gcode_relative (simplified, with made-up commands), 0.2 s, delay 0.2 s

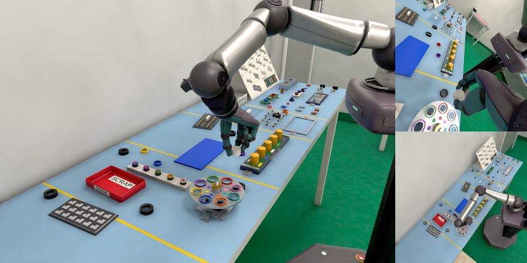R 466 224 143, 0 0 -100, -61 -80 1, 22, tips 15 27 124, 24 64 125, 6 64 125, -10 43 56, -22 42 51. Base. Camera 420 962 517, 18 -90 -41, -98 -19 0

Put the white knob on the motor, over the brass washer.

G91 G1 X0.5 Y0.0 Z0.1 A0.0 B0.0 C0.0 S6.7
M100 (thumb) 1.1 0.0 0.2
